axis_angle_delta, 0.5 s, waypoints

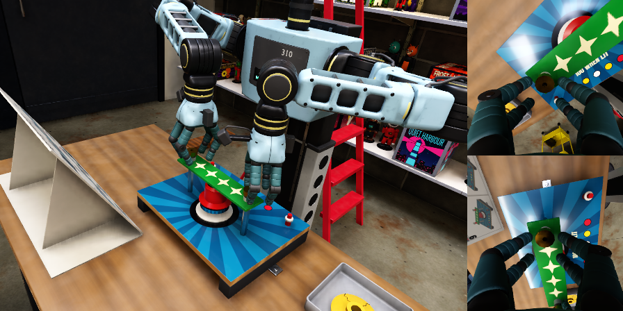R 446 70 167, 0 0 -100, -99 16 0, 35, tips 19 -25 131, 19 26 131, -19 25 131, -19 -25 131. L 429 253 166, 0 0 -100, -64 -77 0, 35, tips 19 25 131, 19 -26 131, -19 -25 131, -19 25 131. Base. Camera 850 576 534, -63 -60 -49, -73 68 10

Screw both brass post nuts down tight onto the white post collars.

right position: -2.0 -1.1 0.0; rotation: 0.00 0.00 1.00 74.1; gripper: 3.5; thumb: 0.0 0.0 0.0; index: 0.0 0.0 0.0; ring: 0.0 0.0 0.0
left position: -0.1 -2.2 0.0; rotation: 0.00 0.00 1.00 74.2; gripper: 3.5; thumb: 0.0 0.0 0.0; index: 0.0 0.0 0.0; middle: 0.0 0.0 0.0
base: 0.0 0.0 0.0
